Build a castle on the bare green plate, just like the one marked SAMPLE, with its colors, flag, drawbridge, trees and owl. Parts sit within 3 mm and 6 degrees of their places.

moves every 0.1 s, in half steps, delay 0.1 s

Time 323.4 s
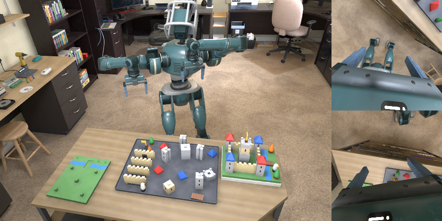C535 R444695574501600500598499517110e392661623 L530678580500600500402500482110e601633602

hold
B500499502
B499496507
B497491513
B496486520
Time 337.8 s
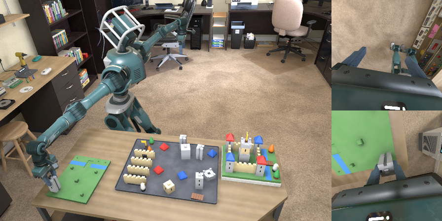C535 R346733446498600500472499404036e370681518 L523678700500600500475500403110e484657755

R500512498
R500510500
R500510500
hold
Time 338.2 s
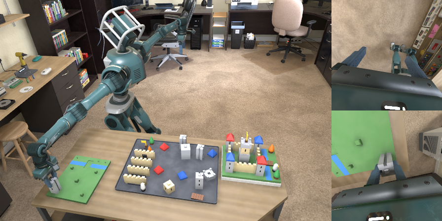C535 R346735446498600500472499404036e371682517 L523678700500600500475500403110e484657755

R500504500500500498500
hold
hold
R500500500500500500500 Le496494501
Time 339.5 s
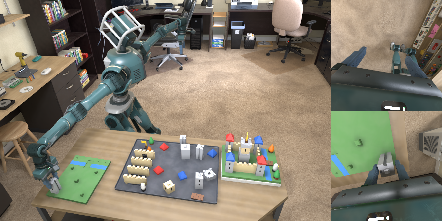C535 R346736446498600500472500404046e371682517 L523678700500600500475500403110e484656755

R506452501
R526454501
R553468500
R590484497500502498500 L500500500
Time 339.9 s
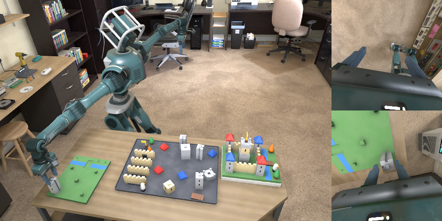C535 R348728446498600500472499404046e369680518 L523678700500600500475500403110e484656755

R616494498500504498505e504530501
R631498498e515530495
R634498501500502500500e516512491
R635500505502502500500e519498487
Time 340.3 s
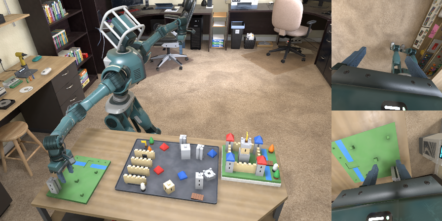C535 R371726446499600500471499404051e369685519 L523678700500600500475500403110e484656756

R635500509502504500500e526496482
R634500511e532498480
R636498514500502498500e537492476
R635498516500502498500e541486475
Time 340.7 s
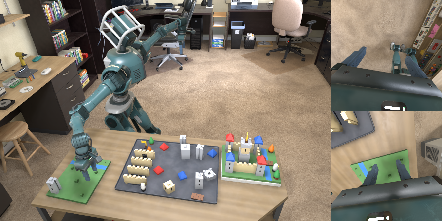C535 R399726447498600500469500405051e374685516 L523678700500600500475500403110e484656756

R635498519500504498500e546482474
R632498523
R632498525500504500500
R631500527
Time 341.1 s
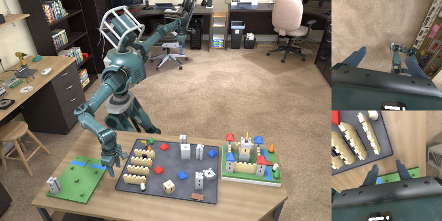C535 R427727451499600500467500406051e384681510 L523678700500600500475500403110e484656756

R632500531
R630500535500502498500
R629500539498504498500
R629500541
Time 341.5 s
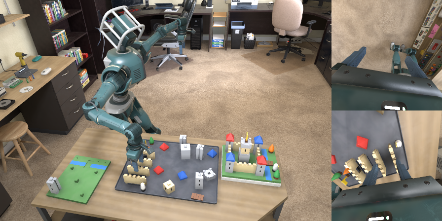C535 R455727458498600500465500406051e398672505 L523678700500600500475500403110e484656756

R628500545500502498500e596456496
R628500547500504498500
R627496549
R624500554500502500500
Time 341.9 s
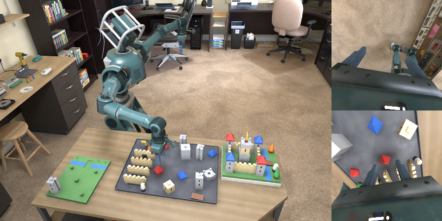C535 R482727467499600500463500407051e418663504 L523678700500600500475500403110e484656756

R624500556500502500500
R621500560500502498500
R619500561500502498500
R613500560
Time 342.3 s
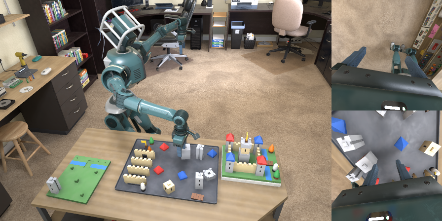C535 R508727479499600500461500408051e441661510 L523678700500600500475500403110e484656756

R599502556500502500500
R575504543
R547506529498502498500
R522504514
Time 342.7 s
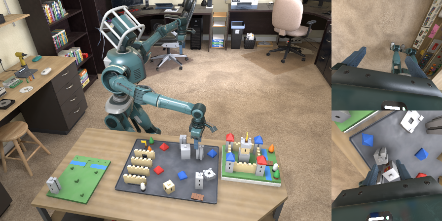C535 R528728490499600501460500408051e462664521 L523678701500600500475500403110e484656756

hold
R500500498500500500500
hold
hold
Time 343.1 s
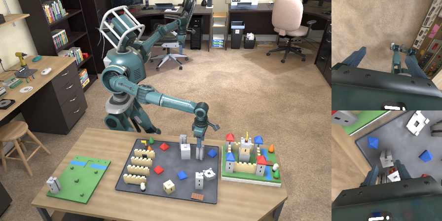C535 R531728492500600500459500409051e464664523 L523678700500600500475500403110e484656756

R500518498
R498538498500500502500
R498550500
R500546500500500500494
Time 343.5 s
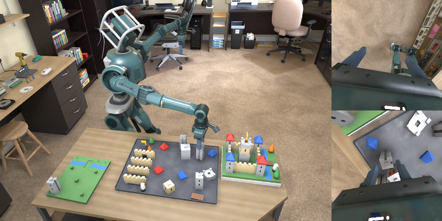C535 R531732492499600500459499409051e464666523 L523678700500600500475500403110e484656756

R500532500
R502518500500500500476
R502508500
hold
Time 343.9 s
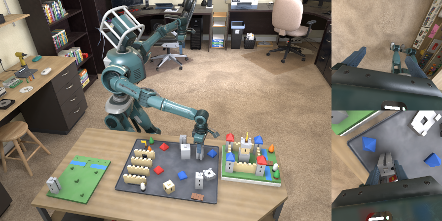C535 R531739492499600500459499409036e465670524 L523678700500600500475500403110e484656756

hold
R498498500
R494470497500502500500
R489436496500506500500
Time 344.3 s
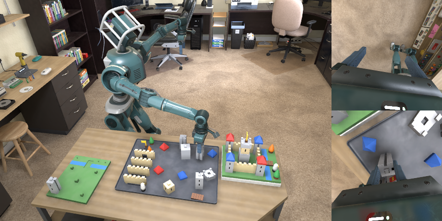C535 R531739492499600500459499409035e466670524 L523678700500600500475500403110e484656756

R477406492500512500500
R464398487500520500500e454436475
R445416479500532500500
R426446474500542500500
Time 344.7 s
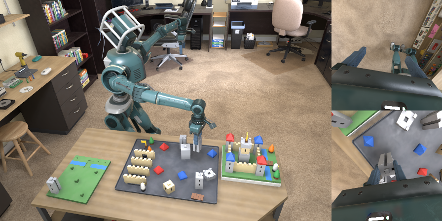C535 R526720489500600499449499414035e459660519 L523678700500600500475500403110e484656756

R403474463500554502500
R390492459502562502500
R382502457502566500500e388518456
R382504457500568500500
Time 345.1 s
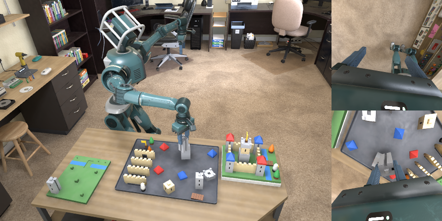C535 R505715482499600500419499441035e439655510 L523678700500600500475500403110e484656756

R382506455500568500500
R382508457500566502500
R382508457500568502500
R384506458500568500500
